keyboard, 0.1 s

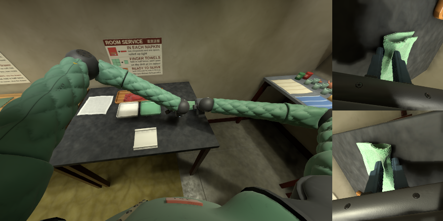R 226 615 614, -7 77 64, 9 64 -76, 18. L 77 614 596, -7 76 64, -8 -65 76, 18. Base. Head -7 46. Camera 1440, 0 72 69, 100 0 0

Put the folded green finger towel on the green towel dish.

R> r7 s6 k1 z4 L> r7 s6 k1 z3
